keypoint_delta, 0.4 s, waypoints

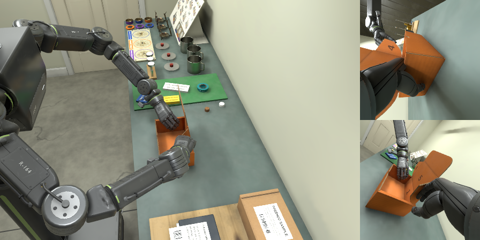R -3 753 630, 10 94 33, 18 -34 92, 21, tips 13 22 104, 17 55 105, 3 56 105, -11 57 103, -23 59 92. L -45 862 863, 57 82 -5, -15 16 98, 4, tips 10 -33 102, 19 -48 104, 3 -50 104, -11 -52 102, -24 -53 92. Base. Camera 889, -1 69 72, 100 2 0

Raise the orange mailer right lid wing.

R493501516499502495501499503t500501500i501502501m500499500r500499500 L498511500505498495503499504t505478490i498511495m501507497r500502499l501503499 B500500500
